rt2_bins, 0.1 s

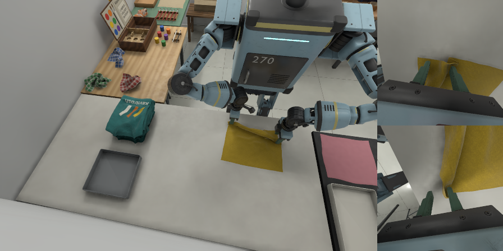R 214 -131 825, 2 -1 -100, 100 0 2, 35. L 292 125 825, 0 -1 -100, 100 1 0, 48. Base. Camera 837 -239 1741, -50 -13 -86, -19 98 -3

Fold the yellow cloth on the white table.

0 130 128 136 128 128 128 174 129 128 135 128 128 128 144 128 128 128
